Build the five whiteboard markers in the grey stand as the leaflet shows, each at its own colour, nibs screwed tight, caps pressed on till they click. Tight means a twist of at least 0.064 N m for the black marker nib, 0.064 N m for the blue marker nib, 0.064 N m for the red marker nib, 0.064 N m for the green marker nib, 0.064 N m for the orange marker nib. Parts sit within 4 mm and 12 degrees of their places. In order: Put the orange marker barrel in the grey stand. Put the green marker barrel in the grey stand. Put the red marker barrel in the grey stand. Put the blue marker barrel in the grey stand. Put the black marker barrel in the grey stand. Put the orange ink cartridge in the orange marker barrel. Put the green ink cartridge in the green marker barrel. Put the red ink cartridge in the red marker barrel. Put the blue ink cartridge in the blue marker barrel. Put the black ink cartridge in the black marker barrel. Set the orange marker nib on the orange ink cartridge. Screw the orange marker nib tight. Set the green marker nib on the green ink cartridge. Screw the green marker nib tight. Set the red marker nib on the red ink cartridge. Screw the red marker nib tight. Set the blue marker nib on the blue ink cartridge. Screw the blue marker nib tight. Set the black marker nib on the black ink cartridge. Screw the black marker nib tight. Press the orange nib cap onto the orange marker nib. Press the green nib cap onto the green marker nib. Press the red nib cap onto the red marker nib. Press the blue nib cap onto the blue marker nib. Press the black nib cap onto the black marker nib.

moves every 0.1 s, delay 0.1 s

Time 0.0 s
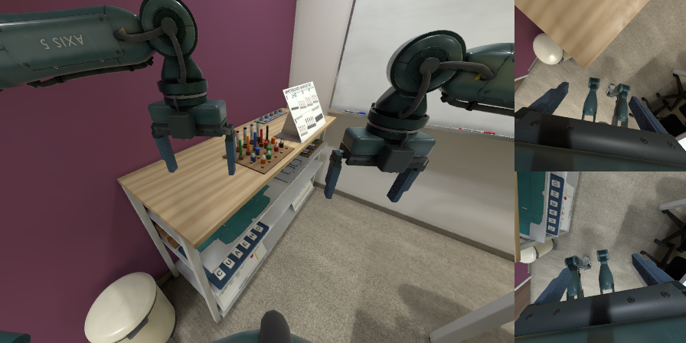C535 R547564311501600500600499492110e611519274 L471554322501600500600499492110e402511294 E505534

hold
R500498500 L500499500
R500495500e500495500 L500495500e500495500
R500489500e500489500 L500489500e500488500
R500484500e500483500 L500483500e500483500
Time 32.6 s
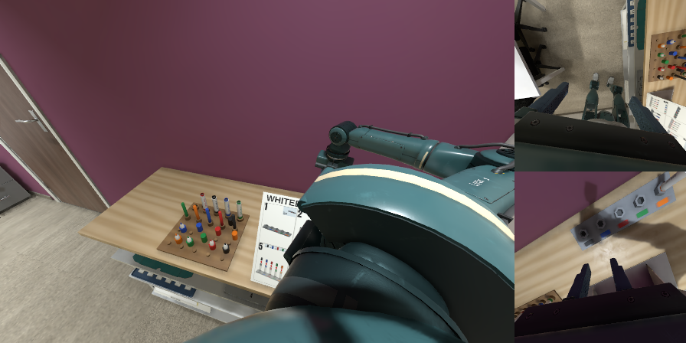C536 R565612375507599510586500448036e601550306 L404554257501600500561499579110e390511184 E448536

R438504498498500502500e480504535
R437503498498499502500
R437503498498499502500
R438504498497500501500
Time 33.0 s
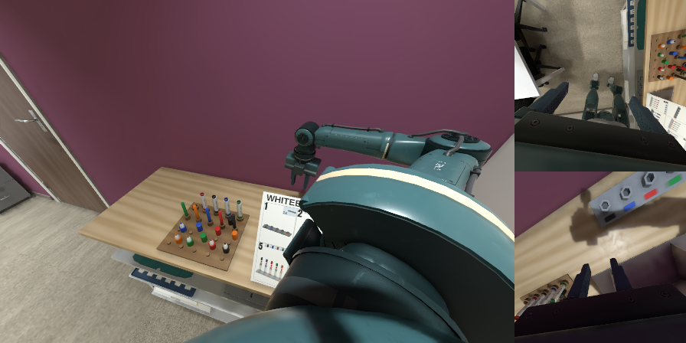C536 R534614374504600507586500449036e592550322 L404554257501600500561499579110e390511184 E448536

R438504498497500501500
R437503498498500502500
R438504498498500502500
R438506498498500502500
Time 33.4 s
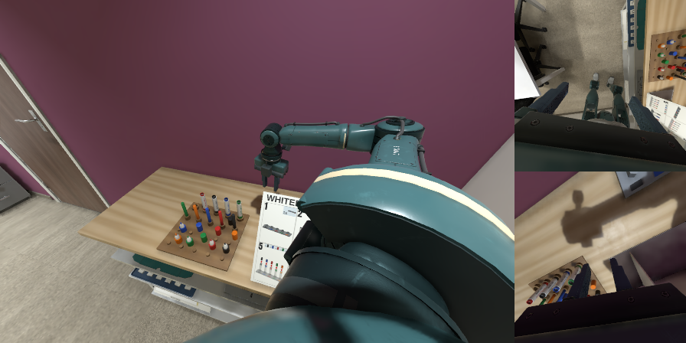C536 R507615373502600503586500448036e576548338 L404554257501600500561499579110e390511184 E448536

R440511499498500502500
R448521499e453500521
R460530499499500501500
R477527500
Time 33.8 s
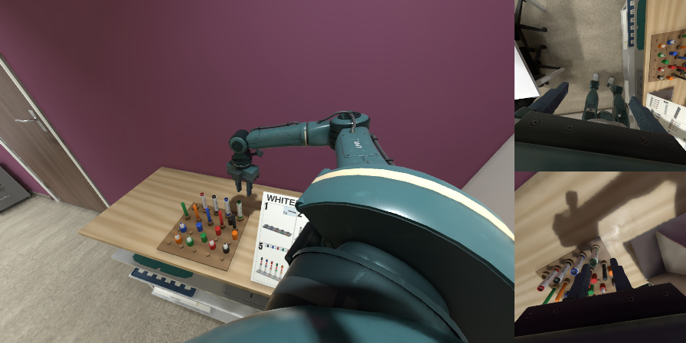C536 R483623372501600500586499448036e554548350 L405554257501600500561499579110e390511184 E448536

R493521500
R500512500
hold
hold
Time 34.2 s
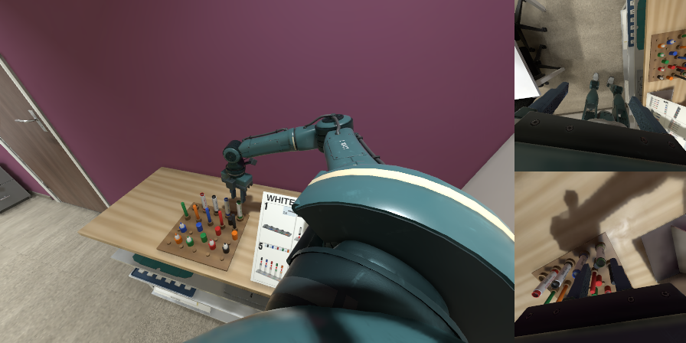C536 R479630372500600500586499448036e547550352 L404554257501600500561499579110e390511184 E448536

hold
hold
R501506500
R501512500
R500519500
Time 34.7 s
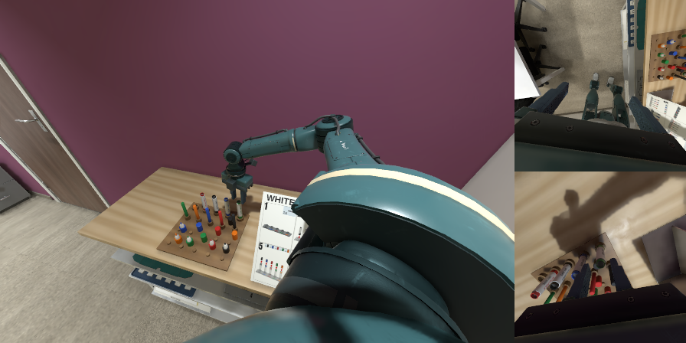C536 R479632372500600500586500448036e547551352 L404554257501600500561499579110e390511184 E448536

R500523500
R500522500
R500515500
R500507500
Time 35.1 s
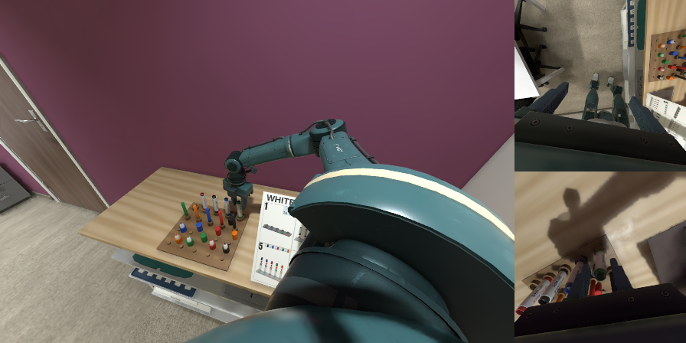C536 R479641372500600500586499448036e545554352 L404554257501600500561499579110e390511184 E448536

hold
hold
R500500500500500500479
hold
hold
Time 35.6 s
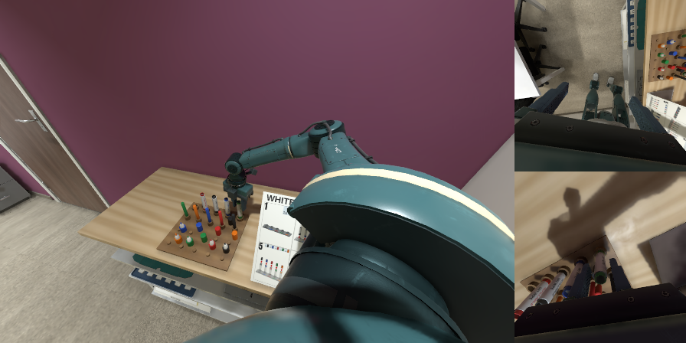C536 R479642372500600500586500448030e544554352 L404554257501600500561499579110e390511184 E448536

hold
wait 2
R500500499500500500495
hold
hold
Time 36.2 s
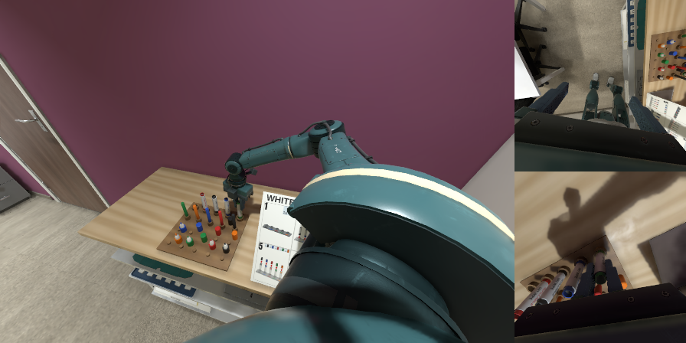C536 R479642372500600500586500449019e544554352 L404554257501600500561499579110e390511184 E448536

hold
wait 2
R500491501500500500504
R503482502
R516475507
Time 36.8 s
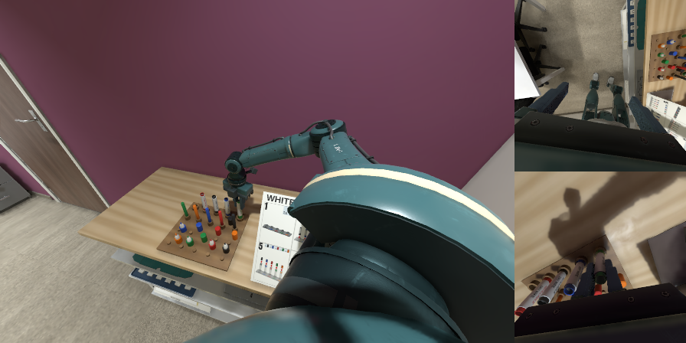C536 R479639372500600500586500448019e545554352 L404554257501600500561499579110e390511184 E448536

R531473514
R546479521
R555486525500500500500
R560490523
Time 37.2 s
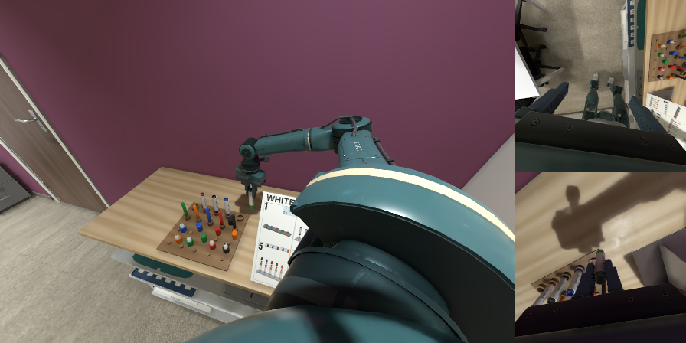C536 R495630379500600500586500449019e557551349 L404554257501600500561499579110e390511184 E448536

R562492518
R563493513
R564493508
R564494504e534498472
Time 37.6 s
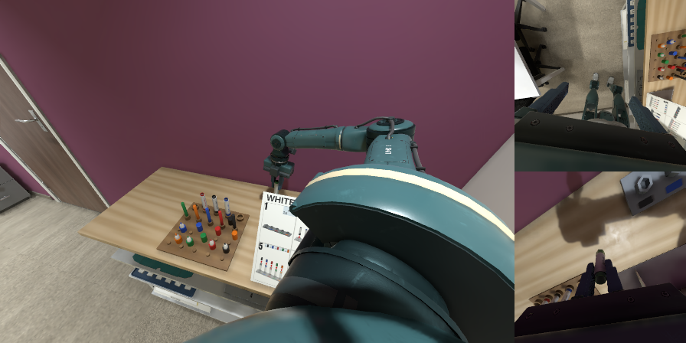C536 R522626387500600500586500448019e573549340 L404554257501600500561499579110e390511184 E448536

R564495501e532501471 Le500502500
R564497499e528501469
R565499497
R565501495
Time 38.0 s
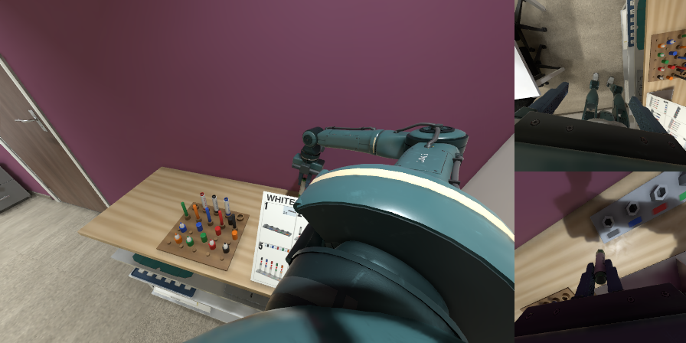C536 R550624387500600500586500448019e587548327 L404554257501600500561499579110e390511184 E448536

R564502494
R564503494500501500500
R564504494e513502480
R564505494e510505482 Le500502500
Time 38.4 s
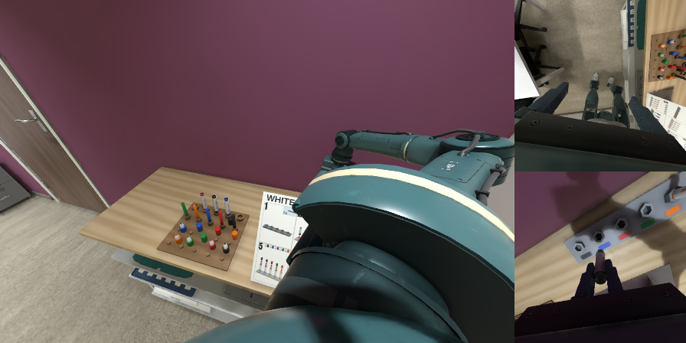C536 R574625385500600500585500448019e596547316 L404554257501600500561499579110e390511184 E448536

R563506494e506506488
R561508494
R555510495501500499500
R537513497
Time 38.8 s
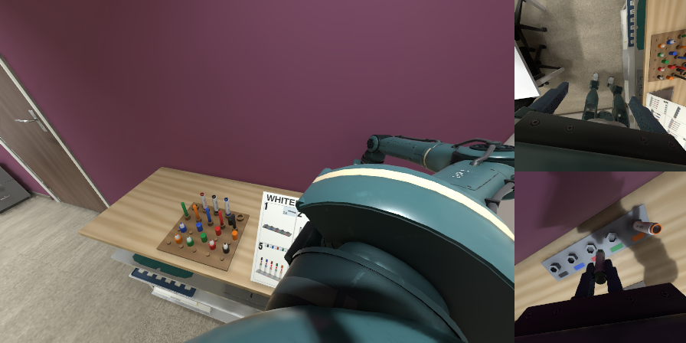C536 R605628382499600499585500448019e598550311 L404554257501600500561499579110e390511184 E448536

R517514498
R505509500
R501503500
hold
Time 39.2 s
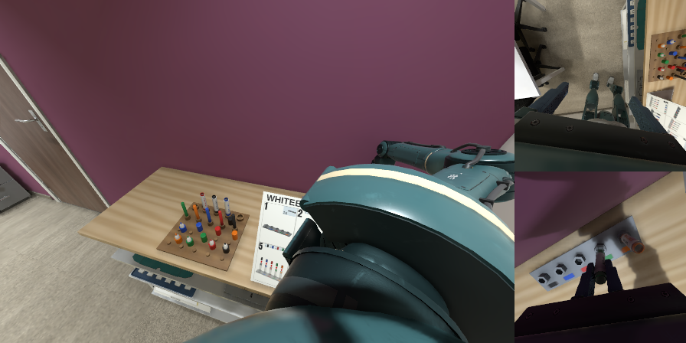C536 R612633381500600500585500448019e598552312 L404554257501600500561499579110e390511184 E448536

hold
hold
R500504501
R500508501
R500509501
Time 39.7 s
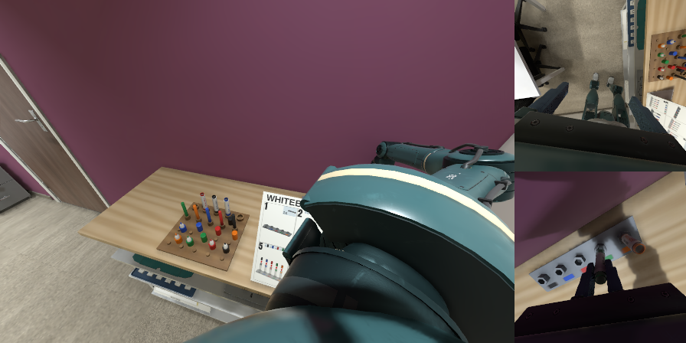C536 R612633381500600500585500448019e598553312 L404554257501600500561499579110e390511184 E448536

R500508500
R500509500
R500511500
R500511500
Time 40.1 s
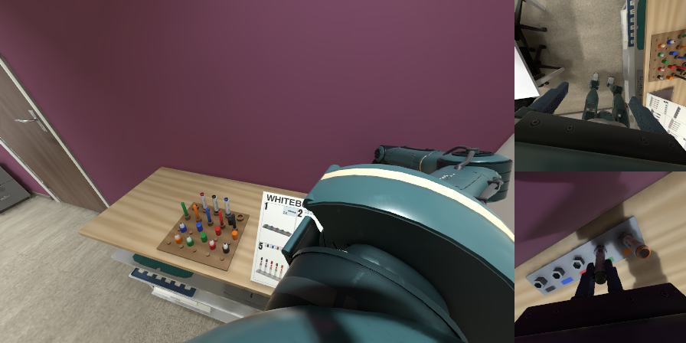C536 R612638382500600500585500448019e597554313 L404554257501600500561499579110e390511184 E448536

R500509500
R500505500
hold
hold
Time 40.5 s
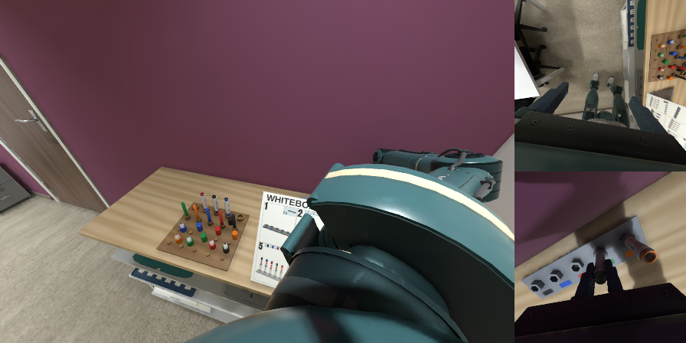C536 R612641382500600500585500448019e596556315 L404554257501600500561499579110e390511184 E448536

R500502500500500500517
hold
hold
hold
R500498499
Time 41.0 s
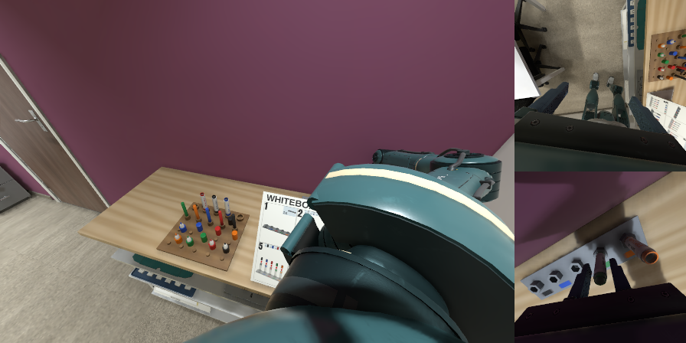C536 R612641381500600500585500448036e596556314 L404554257501600500561499579110e390511184 E448536

R500491499
R500481500
R499464500
R496450500
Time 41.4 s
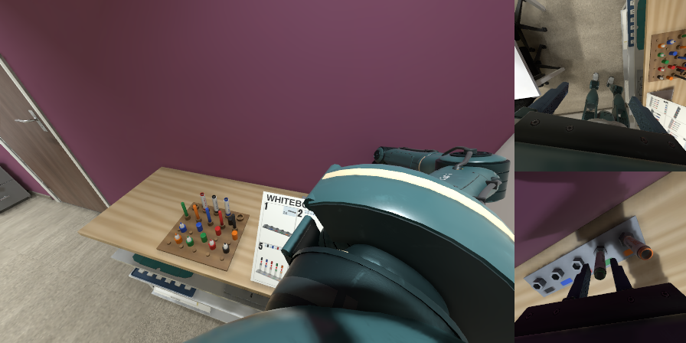C536 R612637381500600500585500448036e597554313 L404554257501600500561499579110e390511184 E448536

R485445500
R471449500
R455465501e503490493
R443482501
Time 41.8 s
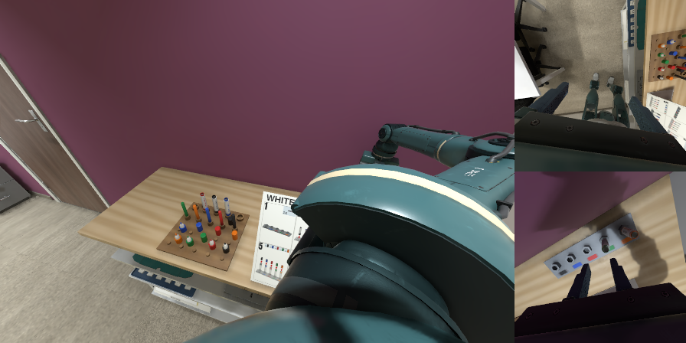C536 R606615382501600501585500448036e600545308 L404554257501600500561499579110e390511184 E448536

R436495502499499501500
R435503501
R436506501
R436506501
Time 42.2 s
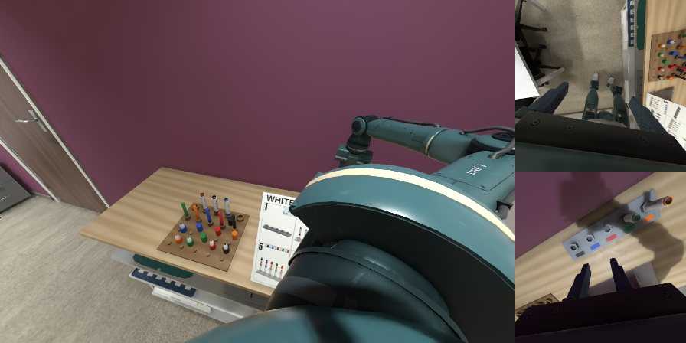C536 R580612382501600500586500448036e599544310 L404554257501600500561499579110e390511184 E448536

R436506501
R436506501e483506527
R436506501e479509530
R436506501
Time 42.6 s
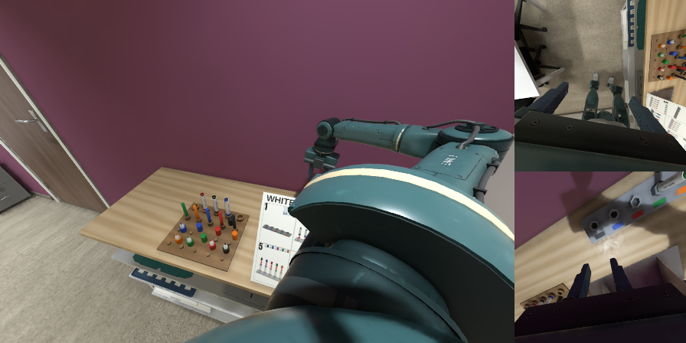C536 R552614382500600500586500448036e593545320 L404554257501600500561499579110e390511184 E448536

R437506501
R436506501
R436506501
R436506501
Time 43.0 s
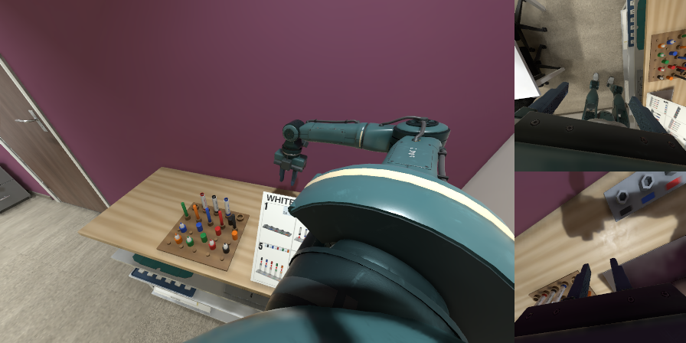C536 R528616382500600500586500448036e580547334 L404554257501600500561499579110e390511184 E448536

R437506501
R437506501
R436505501
R436505501e445505519
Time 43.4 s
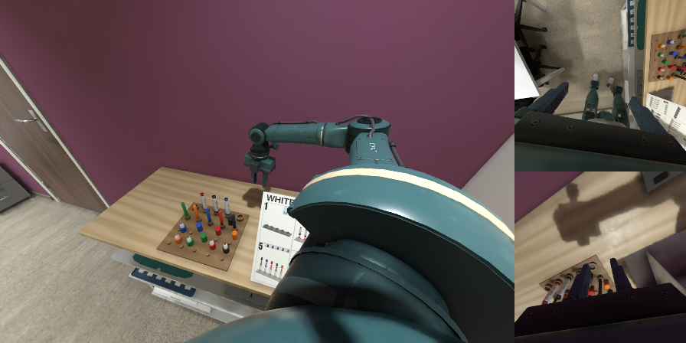C536 R496619383500600500586500448036e561550347 L404554257501600500561499579110e390511184 E448536

R437506501
R436506501
R436506501
R437507501
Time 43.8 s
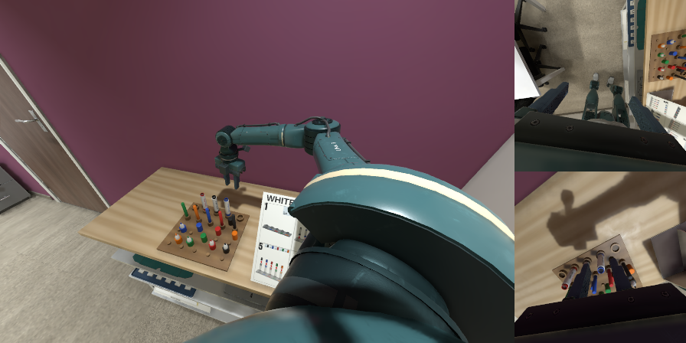C536 R469622383500600500586500448036e536554353 L404554257501600500561499579110e390511184 E448536

R441510501
R447512500
R465515501
R484515501
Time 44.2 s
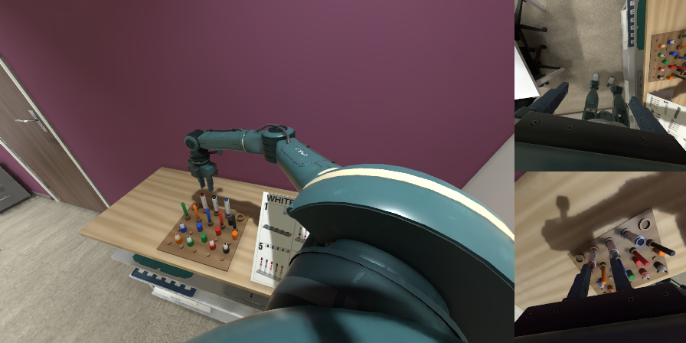C536 R443626383500600500586500448036e509558350 L404554257501600500561499579110e390511184 E448536

R497510502e494502498
R500504501
hold
hold
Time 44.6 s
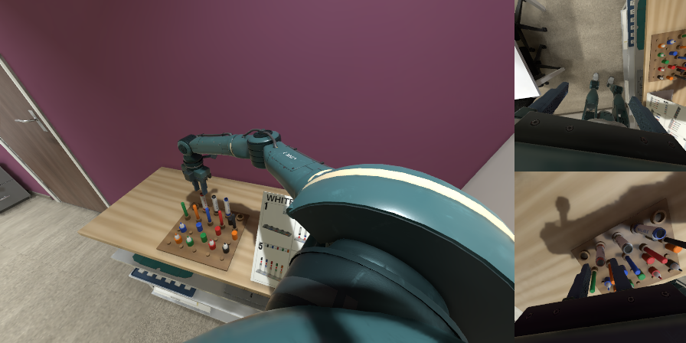C536 R438630383500600500586500448036e503559348 L404554257501600500561499579110e390511184 E448536

hold
R501506500
R501513500
R500520500
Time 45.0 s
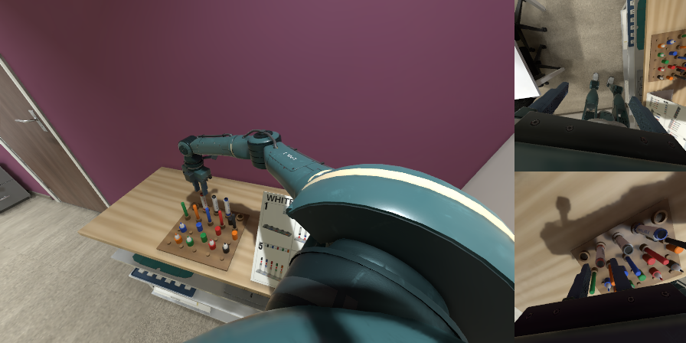C536 R439632383500600500586500448036e504560348 L404554257501600500561499579110e390511184 E448536

R500524501
R500521501
R500515500
R500508500
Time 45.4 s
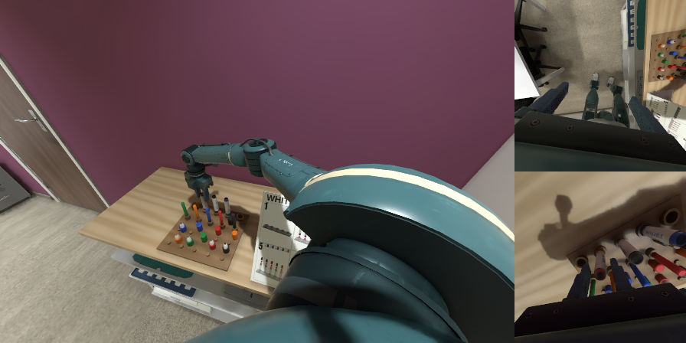C536 R439641383500600500586500448036e501564346 L404554257501600500561499579110e390511184 E448536

hold
hold
R500500499500500500479
hold
hold
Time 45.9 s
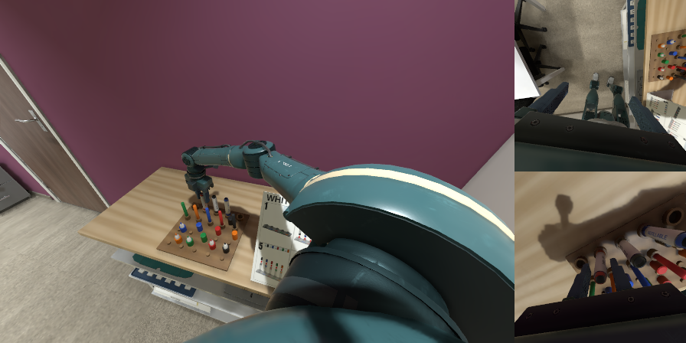C536 R439642383500600500586500448036e501565346 L404554257501600500561499579110e390511184 E448536

hold
hold
hold
R500500501500501500495
hold
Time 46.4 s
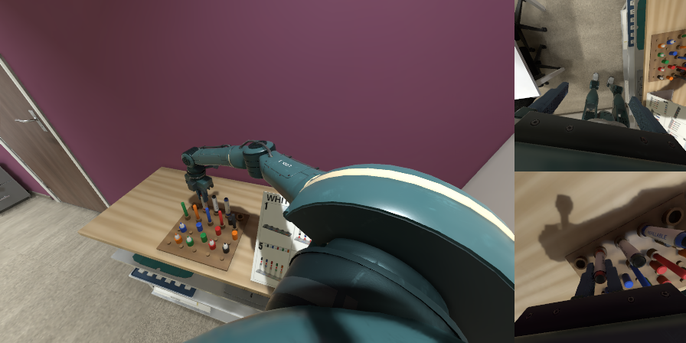C536 R439642383500600500586500448019e501565346 L404554257501600500561499579110e390511184 E448536

hold
hold
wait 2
R500491499500499500504
R502481501
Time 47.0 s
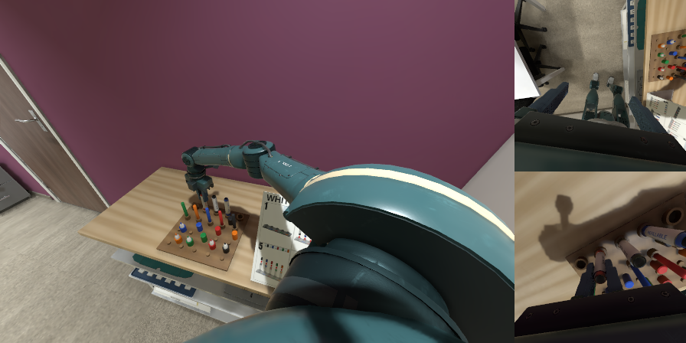C536 R439642383500600500585500448019e500565346 L404554257501600500561499579110e390511184 E448536

R513471510
R526466519e525480512
R541465525e535479514
R552468525e545482512
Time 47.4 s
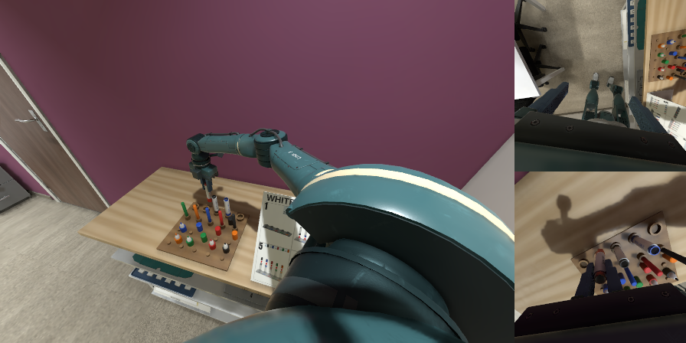C536 R446629389500600501586501449019e508559350 L404554257501600500561499579110e390511184 E448536

R559468519
R562466510
R564465503
R564466500
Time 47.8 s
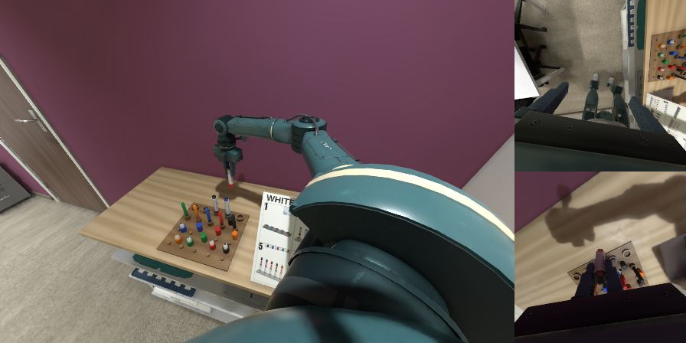C536 R469617396499600501586501448019e531552354 L404554257501600500561499579110e390511184 E448536

R564470497499501499500
R563475496
R563481495
R563486494
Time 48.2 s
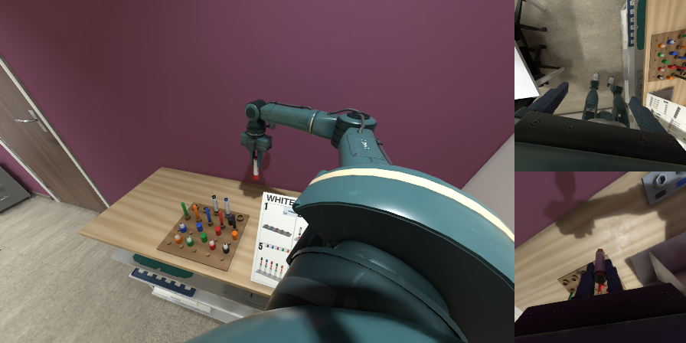C536 R496604395500600501585500448019e556548349 L404554257501600500561499579110e390511184 E448536

R563494494
R563502494
R563509494e539501471
R564515494e535503471
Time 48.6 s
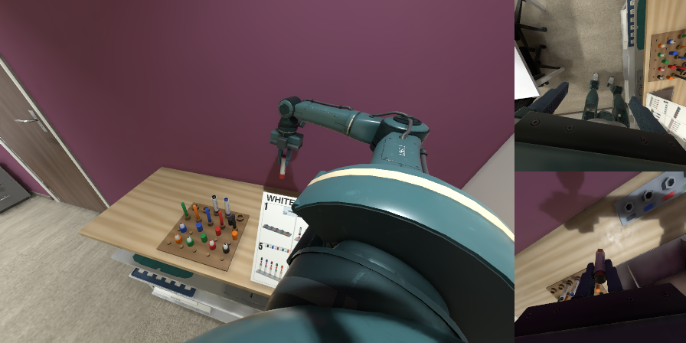C536 R527601392500600500585500448019e576547338 L404554257501600500561499579110e390511184 E448536

R563521495500500500500e530502471
R563526495e526500472
R564530494e522499474
R564531494e518500477
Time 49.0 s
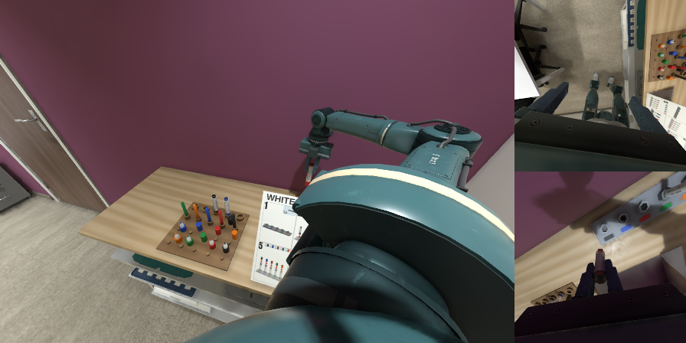C536 R555610390500600500585500448019e589547325 L404553257501600500561499579110e390511184 E448536

R563531494e514501481
R562531494e510503485 Le500499500
R560528495e506503488
R554525495e503505494
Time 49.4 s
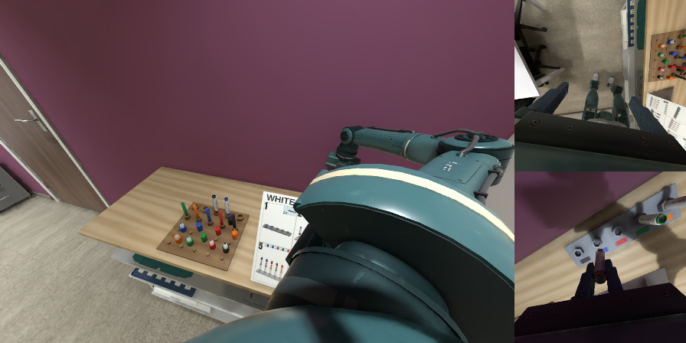C536 R582624387500600499585500448019e595548317 L404554257501600500561499579110e390511184 E448536

R536522497
R517517499501501499500
R505509500
R501503500500500500500
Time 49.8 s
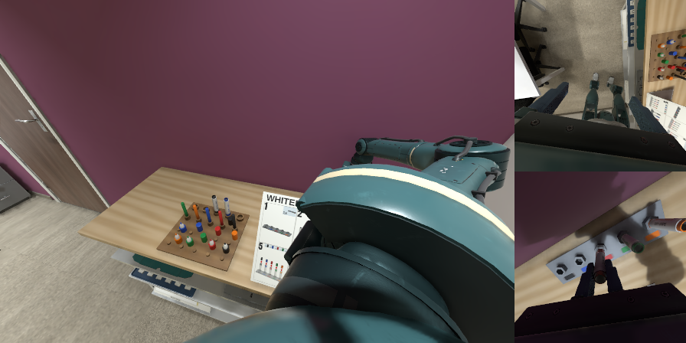C536 R596633386500600500585500447019e596550316 L404554257501600500561499579110e390511184 E448536

hold
hold
hold
R498504499
R498507498500499500500
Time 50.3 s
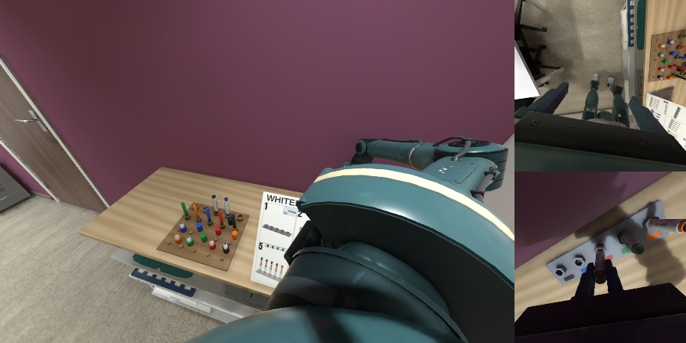C536 R596633386500600500585500447019e595550316 L404554257501600500561499579110e390511184 E448536

R499508499
R500508500
R500509500
R499511500
